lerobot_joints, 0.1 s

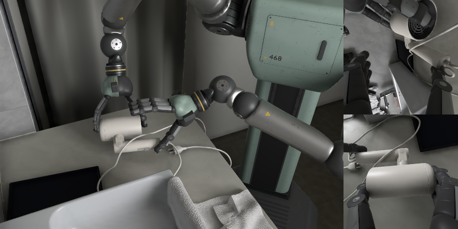R joints 136 15 115 130 67 7 -166, 389 -445 77, 46 26 -85, 50 -86 1, 125, tips 0 -70 145, 23 68 146, 0 72 146, -23 68 146. L joints 52 -5 -83 106 -2 -64 46, 425 -340 125, 58 -72 -38, -7 42 -91, 126, tips 0 77 144, 23 -74 147, 0 -74 147, -23 -74 147. Torso joints 616. Camera 1114 -13 798, -73 -27 -63, -36 93 1
{"right_j1.pos": 135.6, "right_j2.pos": 14.9, "right_j3.pos": 114.8, "right_j4.pos": 130.1, "right_j5.pos": 67.0, "right_j6.pos": 6.5, "right_j7.pos": -166.2, "right_grip.pos": 99, "right_thumb_x.pos": 0.0, "right_thumb_y.pos": -70.4, "right_thumb_z.pos": 145.3, "right_index_x.pos": 23.0, "right_index_y.pos": 67.5, "right_index_z.pos": 146.2, "right_middle_x.pos": 0.0, "right_middle_y.pos": 72.0, "right_middle_z.pos": 145.8, "right_ring_x.pos": -23.0, "right_ring_y.pos": 68.1, "right_ring_z.pos": 146.2, "left_j1.pos": 51.7, "left_j2.pos": -4.9, "left_j3.pos": -83.2, "left_j4.pos": 106.3, "left_j5.pos": -2.2, "left_j6.pos": -64.4, "left_j7.pos": 46.0, "left_grip.pos": 100, "left_thumb_x.pos": 0.0, "left_thumb_y.pos": 76.9, "left_thumb_z.pos": 144.4, "left_index_x.pos": 23.0, "left_index_y.pos": -74.1, "left_index_z.pos": 146.5, "left_middle_x.pos": 0.0, "left_middle_y.pos": -74.1, "left_middle_z.pos": 146.5, "left_ring_x.pos": -23.0, "left_ring_y.pos": -74.1, "left_ring_z.pos": 146.5, "t1.pos": 616.3}

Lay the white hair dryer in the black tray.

{"right_j1.pos": 135.7, "right_j2.pos": 15.6, "right_j3.pos": 115.1, "right_j4.pos": 130.1, "right_j5.pos": 67.1, "right_j6.pos": 6.1, "right_j7.pos": -165.7, "right_grip.pos": 87, "right_thumb_x.pos": 0.0, "right_thumb_y.pos": -28.4, "right_thumb_z.pos": 151.3, "right_index_x.pos": 23.0, "right_index_y.pos": 37.9, "right_index_z.pos": 150.0, "right_middle_x.pos": 0.0, "right_middle_y.pos": 43.5, "right_middle_z.pos": 152.6, "right_ring_x.pos": -23.0, "right_ring_y.pos": 37.7, "right_ring_z.pos": 150.1, "left_j1.pos": 51.6, "left_j2.pos": -4.9, "left_j3.pos": -83.4, "left_j4.pos": 106.2, "left_j5.pos": -2.0, "left_j6.pos": -64.4, "left_j7.pos": 46.2, "left_grip.pos": 100, "left_thumb_x.pos": 0.0, "left_thumb_y.pos": 79.2, "left_thumb_z.pos": 143.3, "left_index_x.pos": 23.0, "left_index_y.pos": -74.1, "left_index_z.pos": 146.5, "left_middle_x.pos": 0.0, "left_middle_y.pos": -74.1, "left_middle_z.pos": 146.5, "left_ring_x.pos": -23.0, "left_ring_y.pos": -74.1, "left_ring_z.pos": 146.5, "t1.pos": 640.7}
